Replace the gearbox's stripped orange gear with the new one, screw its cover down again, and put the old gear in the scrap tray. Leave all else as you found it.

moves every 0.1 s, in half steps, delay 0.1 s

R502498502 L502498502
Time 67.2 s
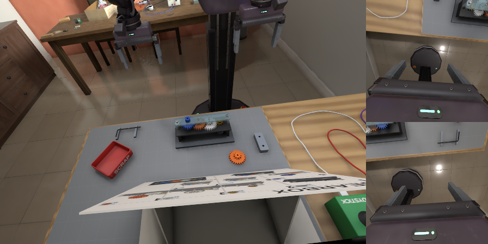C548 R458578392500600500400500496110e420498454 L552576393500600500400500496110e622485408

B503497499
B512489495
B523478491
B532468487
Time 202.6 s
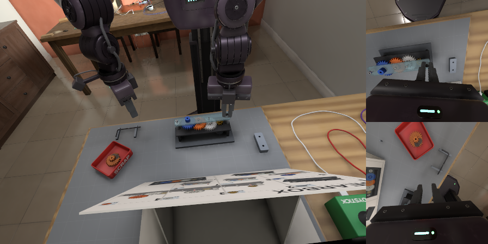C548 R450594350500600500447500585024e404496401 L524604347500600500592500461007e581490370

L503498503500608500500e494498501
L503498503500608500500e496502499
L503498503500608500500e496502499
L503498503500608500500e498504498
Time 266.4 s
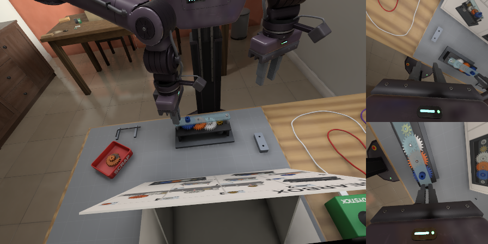C548 R484604345500600500458500409007e424508378 L550580354499600500411499455030e607474390

R498498502500608500500
R497500503500608500500e507500497
R497498503500608500500e504496499
R499498504500608500500
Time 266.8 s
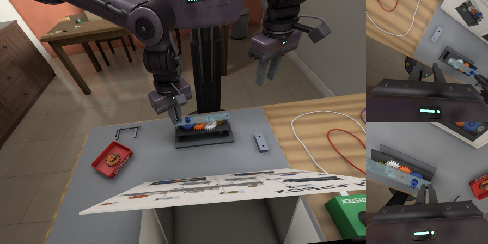C548 R484604345500600500405500468007e424507378 L550580354499600500411499455030e607474390

R499498504500584500500
R499498504500540500500
hold
hold
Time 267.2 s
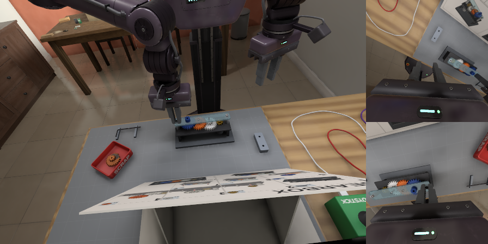C548 R484604345500600500400500507007e423510378 L550580354499600500411499455030e607474390

R499498504502498500514
R499498504502498500507
R499498504500500500500
hold
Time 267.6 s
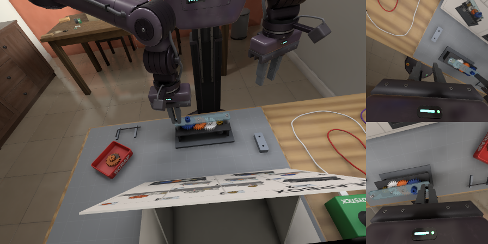C548 R484604345500600500400500506007e423510378 L550580354499600500411499455030e607474390

hold
hold
R500500500500492500500
R500500500500454500500e509486498
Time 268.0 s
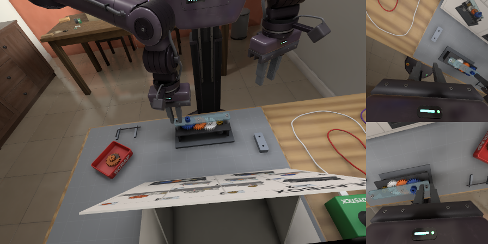C548 R484604345500600500400500504014e423510378 L550580354499600500411499455030e607474390

R500498502500414500500
R502498502500394500500
R502498502500392500500e511478498
R500498502500392500500
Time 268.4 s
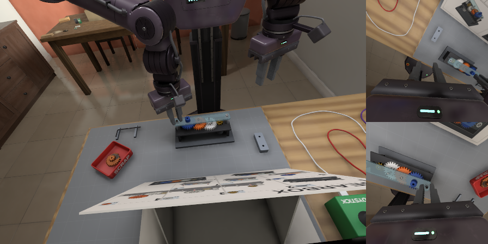C548 R484604345500600500423500437014e425505378 L550580354500600500411499455030e607474390

R500498502500392500500
R500500502500392500500e515476499
R500498502498392500500
R500498502498390500500
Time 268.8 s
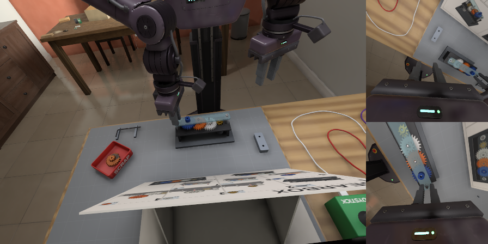C548 R484604345500600500494500400014e427500379 L550580354500600500411499455030e607473390

R500498502500392500500e518476500
R500498502500392500500
R502498502500392500500e506492499
R500500502500392500500
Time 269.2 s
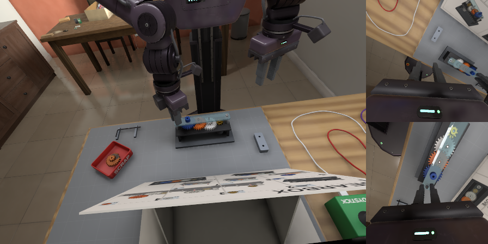C548 R484604345500600500569500428014e429496379 L550580354499600500411499455030e607474390

R500500502500392500500e498506498
R500498502500392500500
R500498502500392500500e500506498
R500498502500392500500
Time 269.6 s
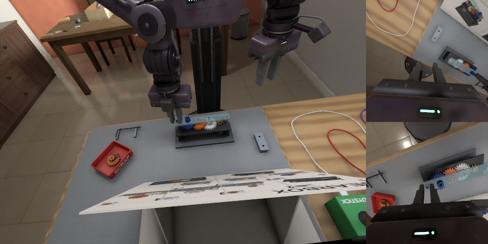C548 R484604345500600500600500501014e429496379 L550580354499600500411499455030e607474390

R500500502500392500500e502500498
R500498502500392500500e502500498
R500498502500392498500e500504498
R502498502500390498500e500502498
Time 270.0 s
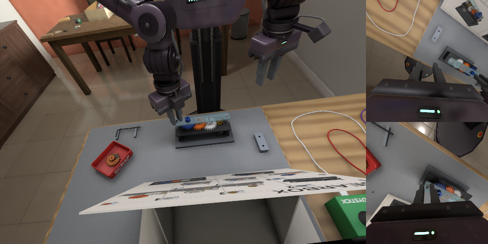C548 R484604345500600500567500574014e429496379 L550580354499600500411499455030e607474390

R500500502500392500500e500504498
R500500502500392500500e502502498
R500498502500392500500
R500498502500392500500e502500498
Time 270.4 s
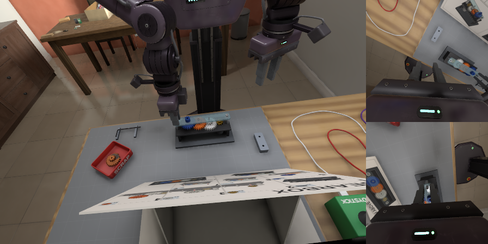C548 R484604345500600500491500600014e430495379 L550580354500600500411499455030e607474390

R499498504500392500500
R499500504500392500500
R500498502500398500500
R502498502500436500500
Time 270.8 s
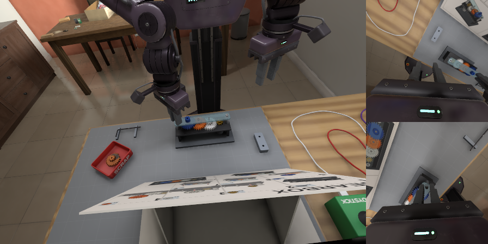C548 R484604345500600500422500563014e432492379 L550580354500600500411499455030e607474390

hold
hold
hold
R498500502500500500486
hold
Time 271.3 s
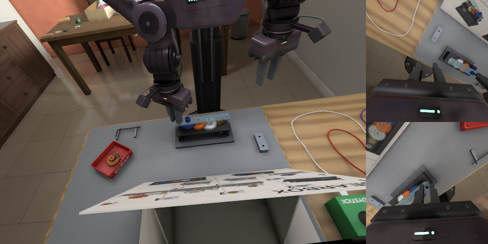C548 R484604345500600500417500555014e432492379 L550580354499600500411499455030e607474390

R500498502
hold
hold
hold
R500498502500524500500
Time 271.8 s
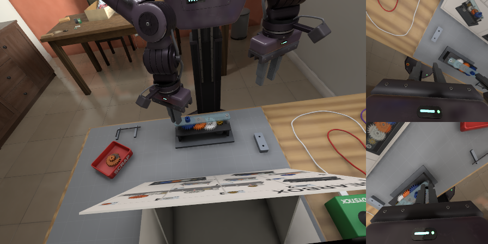C548 R484604345500600500417500555007e432492379 L550580354499600500411499455030e607474390

R500498502500568500500
R500498502500598500500
R500498502500608500500
R500498502500608500500
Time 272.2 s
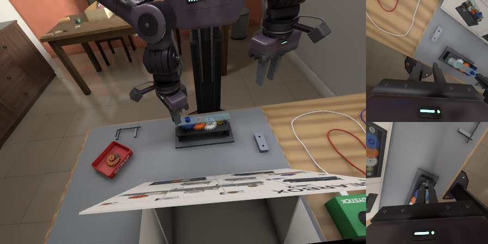C548 R484604345500600501467499594007e429497379 L550580354499600500411499455030e607474390

R500498502498608500500e491522496
R500498502498608500500
R500498502500608500500
R500498502500610500500
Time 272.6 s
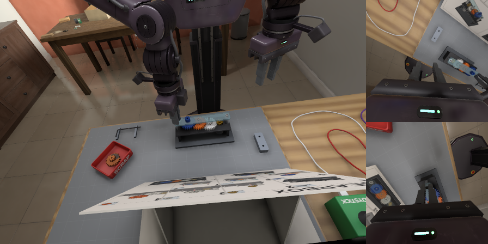C548 R484604345500600500546500589007e426502378 L550580354499600500411499455030e607473390

R500498502500610500500
R500498502500608500500e494518499
R500498502500608500500
R500498502500608502500
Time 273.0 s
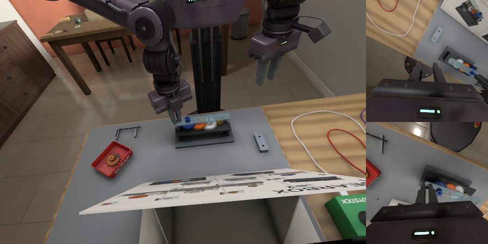C548 R484604345500600500596499526007e424507378 L550580354499600500411499455030e607474390

R500498502500608502500e503506497
R500498502500608500500e504496499
R500498502500610500500e504496499
R500498502500610500500e507496497
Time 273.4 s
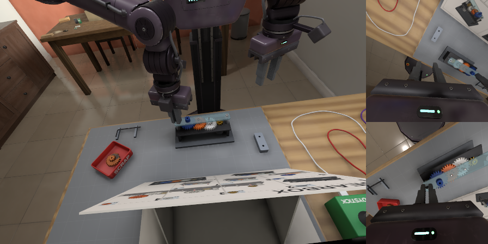C548 R484604345500600500585500447007e424507378 L550580354499600500411499455030e607474390

R500498502500608502500
R500498502500608500500e505502497
R500498502500610500500e502498498
R500498502500610500500
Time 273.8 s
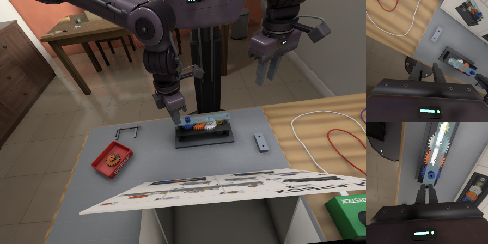C548 R484604345500600500519500402008e424507378 L550580354500600500411499455030e607473390

R502498502500610500500e502502498
R502498502500608500500e504496499
R502498500500608500500e502500498
R500498500500610500500e502500498
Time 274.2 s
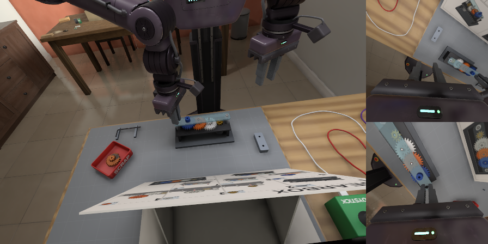C548 R484604345500600500442500419008e424508378 L550580354500600500411499455030e607474390

R498500502500610500500
R498500502500608502500e498514498
R498500502500608502500
R500500502500586500500
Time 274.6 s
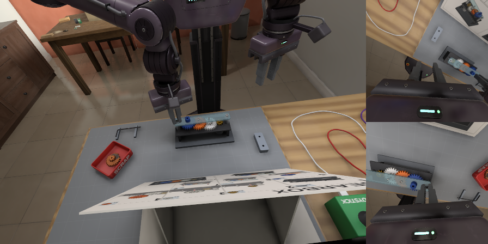C548 R484604345500600500401500487007e423510378 L550580354499600500411499455030e607474390

R500500502500542500500
hold
hold
R500500502500500500519
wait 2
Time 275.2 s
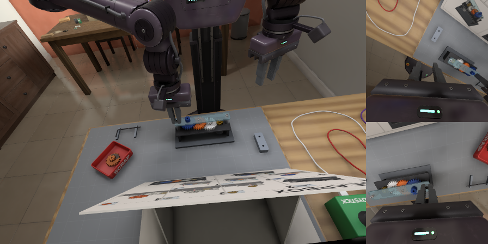C548 R484604345500600500400500506007e423511378 L550580354499600500411499455030e607474390

hold
hold
hold
R500494502
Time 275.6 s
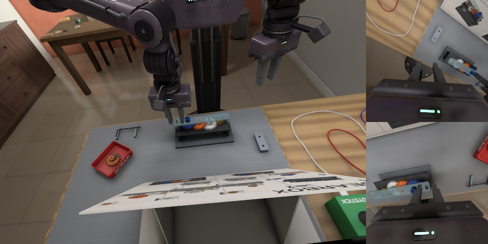C548 R484604345500600501400500506026e423511378 L550580354500600500411499455030e607474390

R495478505498498500500e501476504
R489458506498494500500e493456513
R466438513500484500500e482436529
R447426519500474500500e463434547
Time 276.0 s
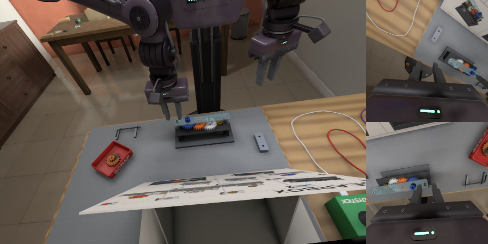C548 R480596346500600500400500500026e420502382 L550580354499600500411499455030e607474390

R436424523500472500500e457440556
R438434523500474500500e464450556
R453452517500482500500e475468542
R471472510502492500500
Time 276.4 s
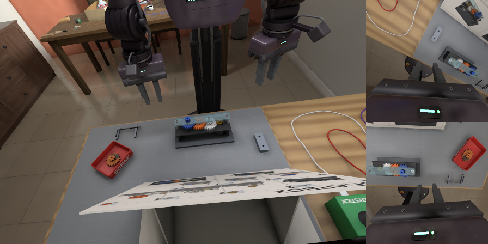C548 R468582350500600499402500482026e411492394 L550580354500600500411499455030e607474390

R489486506502496500500
R498494502
hold
hold
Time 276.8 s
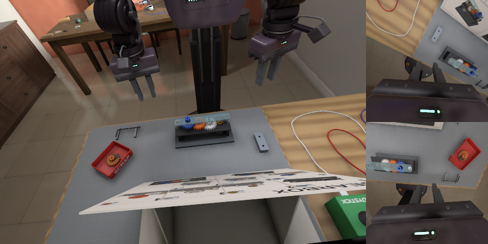C548 R466580351500600500402500480026e410491396 L550580354500600500411500455030e607474390

hold
hold
R502500502
hold
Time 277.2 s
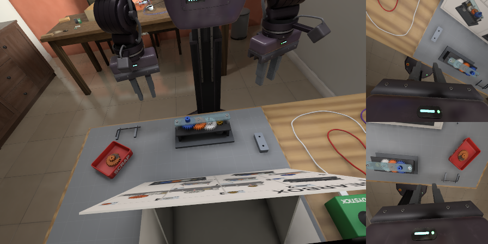C548 R466580351500600500402500480026e410491396 L550580354500600500411499455030e607474390

hold
R502498502
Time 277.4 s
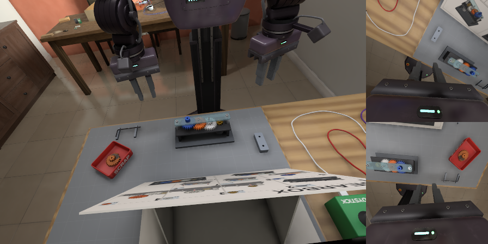C548 R466580351500600500402500480026e410491396 L550580354500600500411499455030e607474390

hold
hold
hold
hold
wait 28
done
